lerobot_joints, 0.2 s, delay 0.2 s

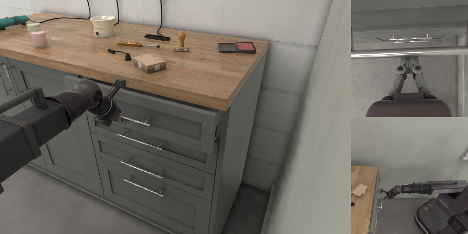R joints -62 69 69 -3 -52 4, 405 646 785, 32 52 -79, 85 -52 0, 0. Torso joints 440. Camera 520 -44 1235, 7 84 -54, 100 -8 0
{"j1.pos": -61.8, "j2.pos": 68.9, "j3.pos": 68.8, "j4.pos": -2.7, "j5.pos": -52.4, "j6.pos": 4.3, "grip.pos": 0, "t1.pos": 440.3}

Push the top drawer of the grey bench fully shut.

{"j1.pos": -61.5, "j2.pos": 94.8, "j3.pos": 94.7, "j4.pos": -2.6, "j5.pos": -52.0, "j6.pos": 3.9, "grip.pos": 0, "t1.pos": 437.7}
